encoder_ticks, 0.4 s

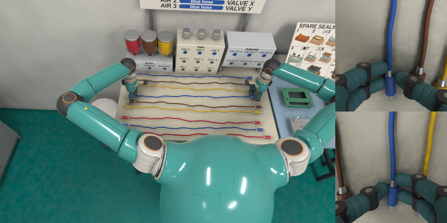R joints 97 79 -76 107 93 -81 49, 492 -283 15, 1 -2 -100, 100 2 1, 7, tips 0 -11 143, 12 12 145, -12 14 145. L joints 91 89 -73 108 94 -78 42, 476 358 15, 2 2 -100, -100 -3 -2, 7, tips 0 11 143, 12 -12 145, -12 -14 145. Torso joints 414. Base. Camera -169 184 951, 51 -1 -86, 2 -100 2
3151,2943,1181,3263,3101,1128,2607,7,0,-11,143,12,12,145,-12,14,145,3081,3065,1214,3274,3112,1160,2524,7,0,11,143,12,-12,145,-12,-14,145,414,0,0,2048

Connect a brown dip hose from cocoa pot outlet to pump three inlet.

3171,2992,1207,3346,3132,1094,2635,0,0,4,136,12,2,141,-12,1,140,3100,3116,1242,3340,3144,1124,2529,0,0,-4,136,12,0,141,-12,-1,140,414,0,0,2048
